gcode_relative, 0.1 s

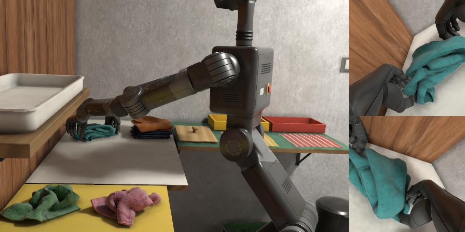R 671 -85 816, 0 0 -100, 99 -11 0, 30, tips 15 23 125, 21 67 125, 4 68 125, -13 69 122, -27 71 109. L 724 107 822, 23 -13 -97, -84 48 -26, 28, tips 15 -25 124, 21 -68 126, 4 -68 125, -12 -68 122, -28 -71 109. Base. Camera -407 1384 1283, 44 -88 -20, -89 -46 5

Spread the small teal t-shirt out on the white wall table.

T1 G91 G1 X-0.3 Y-0.1 Z0.2 A0.0 B0.0 C0.0 S21.5
T1 M100 (thumb) 0.0 1.0 -0.1
T1 M100 (index) 0.0 -1.7 0.0
T1 M100 (middle) 0.0 -1.8 -0.1
T1 M100 (ring) 0.0 -1.8 0.0
T1 M100 (little) 0.0 -1.7 0.0
T2 G91 G1 X-0.4 Y0.2 Z-0.7 A0.0 B0.0 C0.0 S20.0
T2 M100 (index) 0.0 1.7 0.0
T2 M100 (middle) 0.0 1.7 0.0
T2 M100 (ring) 0.0 1.7 0.0
T2 M100 (little) 0.0 1.7 0.0
